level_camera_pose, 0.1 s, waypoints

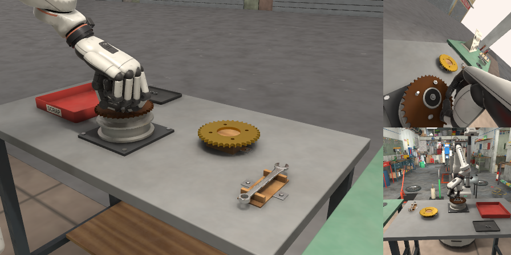R -173 329 871, -1 100 0, 97 1 -25, 0, tips 24 51 154, 26 80 156, 9 62 95, -14 58 85, -30 58 77. Base. Camera 409, -1 39 92, 100 1 0
R457582468499600500597501475000t500500500i500500500m500500500r500500500l500500500 B500500500

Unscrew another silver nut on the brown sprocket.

R457582468500600501599500513001t501505499i500495498m500500496r499501496l500501497
